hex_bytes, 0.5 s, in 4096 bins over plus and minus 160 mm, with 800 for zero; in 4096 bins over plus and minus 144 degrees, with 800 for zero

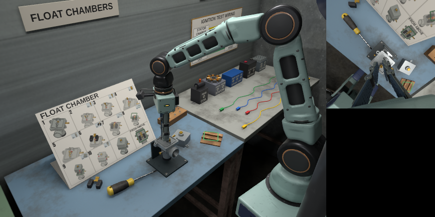R -9 568 755, 0 100 0, -20 0 98, 16. Base. Camera 719, -1 52 86, 100 3 0

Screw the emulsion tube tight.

7EE83080280180195FFFF800800800
